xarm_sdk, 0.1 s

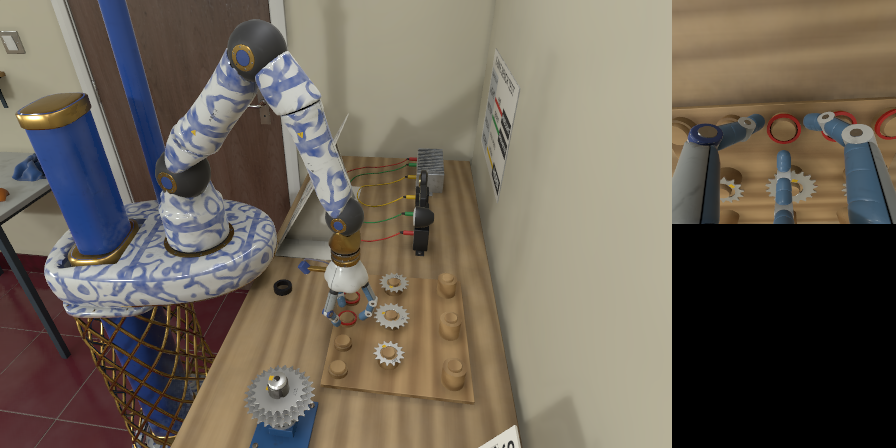R 401 -136 858, 0 0 -100, 67 75 0, 51, tips 0 -33 146, 29 17 147, -29 17 147. Base. Camera 403 -838 1553, -2 84 -55, 100 0 -3
arm.set_servo_cartesian([401.3, -136.4, 858.1, -179.9, 0.0, 138.2])
arm.set_gripper_position(306)
arm.move_thumb(0.0, -33.4, 146.1)
arm.move_index(29.4, 16.9, 146.6)
arm.move_middle(-29.2, 16.6, 146.7)
base.move(0.0, 0.0, 0.0)

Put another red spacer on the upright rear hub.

arm.set_servo_cartesian([401.3, -136.7, 850.4, -179.9, 0.0, 137.7])
arm.set_gripper_position(310)
arm.move_thumb(0.0, -33.6, 146.2)
arm.move_index(29.8, 17.0, 146.7)
arm.move_middle(-29.6, 16.7, 146.8)
base.move(0.1, 0.0, 0.0)
